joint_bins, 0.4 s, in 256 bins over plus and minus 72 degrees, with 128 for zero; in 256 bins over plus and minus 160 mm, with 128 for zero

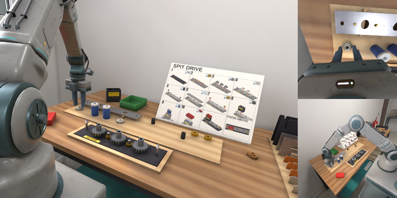R joints -33 44 3 90 -3 46 29, 529 325 888, 1 0 -100, 15 -99 0, 32. Torso joints 533. Base. Camera -69 -311 1220, 87 38 -32, 43 -90 9

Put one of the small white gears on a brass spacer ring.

128 129 128 128 128 127 128 75 128 128 128 128
